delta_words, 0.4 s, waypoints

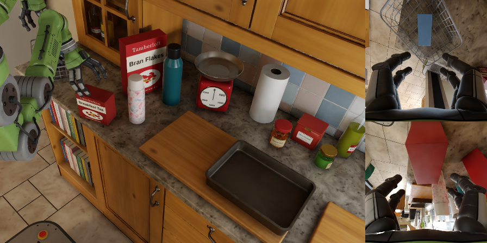R -285 740 961, 47 87 -18, 37 0 93, 99, tips 18 -57 146, 18 57 147, -18 57 147, -18 -57 147. L -565 677 1249, 0 100 0, 95 0 -32, 63, tips 18 40 146, 18 -39 146, -18 -39 146, -18 39 146. Camera 903, 5 69 73, 100 -7 0

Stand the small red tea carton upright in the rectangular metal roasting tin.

R down 16 away 1 close 9t500506500i500495500m500495500r500505500 L right 0 open 1t500500500i500500500m500500500r500500500
